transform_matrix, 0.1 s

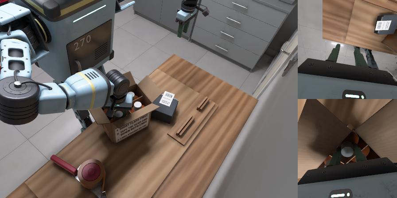R 370 -146 178, 1 -1 -100, -80 -59 0, 37. L 352 361 330, 1 0 -100, -2 -100 0, 44. Base. Camera 725 -508 938, -32 53 -78, 80 59 8
right matrix: 0.594 -0.804 0.013 0.370 -0.804 -0.595 -0.012 -0.146 0.018 -0.003 -1.000 0.178; gripper: 0.037
left matrix: 1.000 -0.015 0.008 0.352 -0.015 -1.000 -0.004 0.361 0.008 0.004 -1.000 0.330; gripper: 0.044
base: 0.000 0.000 0.000

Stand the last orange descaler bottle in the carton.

right matrix: 0.594 -0.804 0.011 0.370 -0.804 -0.594 -0.002 -0.147 0.008 -0.007 -1.000 0.173; gripper: 0.051
left matrix: 1.000 -0.015 0.008 0.352 -0.015 -1.000 -0.004 0.360 0.008 0.003 -1.000 0.330
